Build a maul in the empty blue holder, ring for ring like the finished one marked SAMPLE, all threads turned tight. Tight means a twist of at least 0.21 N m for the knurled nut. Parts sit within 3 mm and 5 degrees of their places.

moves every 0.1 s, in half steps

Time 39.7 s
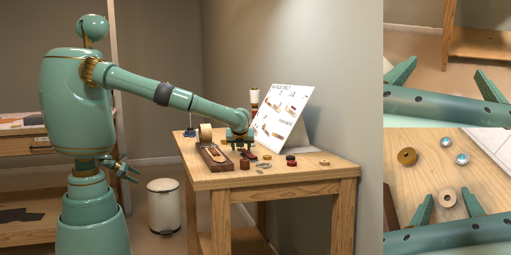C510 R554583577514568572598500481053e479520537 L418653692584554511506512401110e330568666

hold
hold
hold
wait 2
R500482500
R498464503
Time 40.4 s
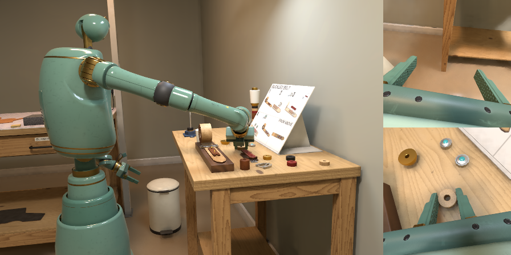C510 R554580577514568572598500481033e478519536 L418653693584554511506512401110e330568666

R491438511
R483418522
R476406537
R468406548
R464408553
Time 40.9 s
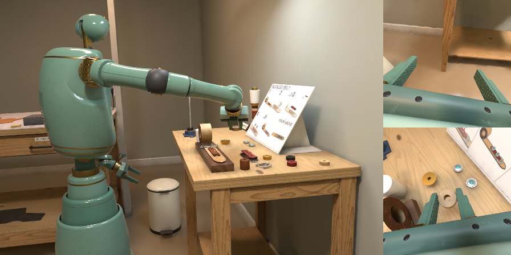C510 R548559585514568571598500481033e475507522 L418653693584554511506512401110e330568666

R464408553e489452473
R463408555
R461408558
R459412561
R458416563
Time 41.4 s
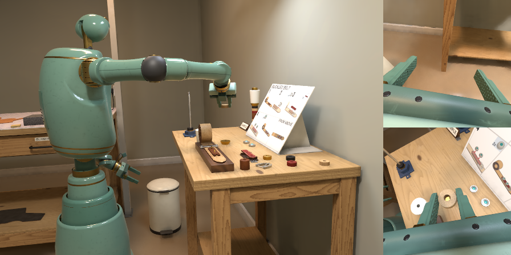C510 R538536600514569571598500481033e473496517 L418652692584554511506512401110e330568666

R454424568
R451432573
R447442580
R442452584
R439466587e514472529
